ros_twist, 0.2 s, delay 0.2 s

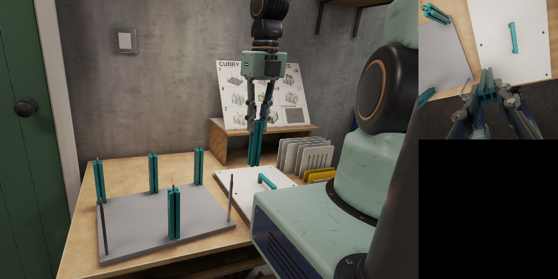R 395 -6 280, 0 -1 -100, 5 -100 1, 23. Base. Camera -166 328 453, 89 -32 -33, -32 -95 4

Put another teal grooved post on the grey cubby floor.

twist: {linear: {x: -0.031, y: 0.233, z: 0.029}, angular: {x: -0.01, y: 0.00, z: 0.04}}
gripper: {position: 0.000}
cmd_vel: {linear: {x: 0.000, y: 0.000}, angular: {z: 0.00}}
